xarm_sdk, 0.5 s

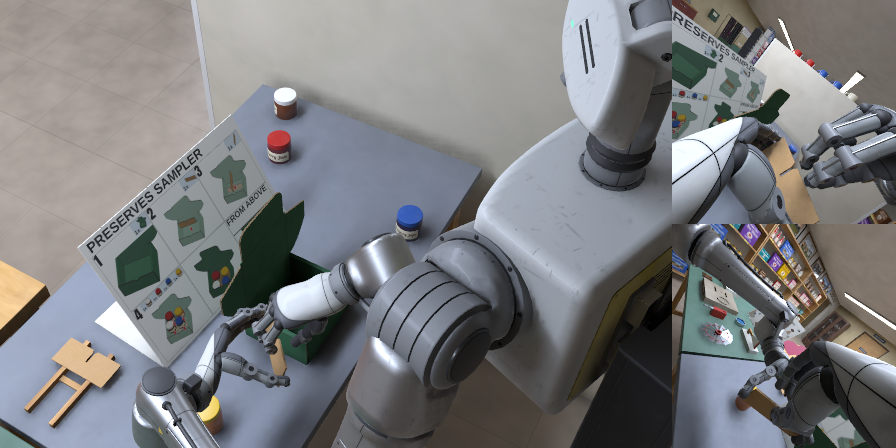R 370 224 250, 23 18 -95, 41 87 27, 24, tips 15 31 134, 26 70 135, 6 71 135, -11 43 72. L 399 221 207, -41 -89 -22, -91 42 0, 104, tips 8 17 129, 25 -119 131, 7 -118 132, -11 -119 128. Base. Camera -226 613 1354, 50 -42 -76, -64 -77 0
right.set_servo_cartesian([370.4, 224.0, 249.9, 164.3, 7.4, 152.8])
right.set_gripper_position(195)
right.move_thumb(15.3, 30.7, 134.4)
right.move_index(25.6, 70.3, 135.3)
right.move_middle(6.4, 70.9, 135.0)
right.move_ring(-10.7, 43.4, 71.7)
left.set_servo_cartesian([399.4, 221.3, 207.3, 178.7, -77.4, -113.6])
left.set_gripper_position(850)
left.move_thumb(8.0, 16.7, 129.2)
left.move_index(24.9, -119.3, 131.0)
left.move_middle(6.6, -117.6, 132.2)
left.move_ring(-10.7, -118.6, 128.3)
base.move(0.0, 0.0, 0.0)

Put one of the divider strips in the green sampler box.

right.set_servo_cartesian([373.5, 230.9, 220.6, 163.6, 7.8, 152.8])
right.set_gripper_position(199)
right.move_thumb(15.0, 30.7, 133.6)
right.move_index(25.2, 69.6, 134.8)
right.move_middle(6.4, 70.2, 134.9)
right.move_ring(-10.7, 43.5, 71.4)
left.set_servo_cartesian([399.3, 221.4, 207.2, 178.4, -77.4, -113.3])
left.move_thumb(5.1, 6.4, 131.2)
left.move_index(24.8, -109.5, 134.1)
left.move_middle(7.6, -113.5, 133.2)
left.move_ring(-10.3, -114.8, 129.4)
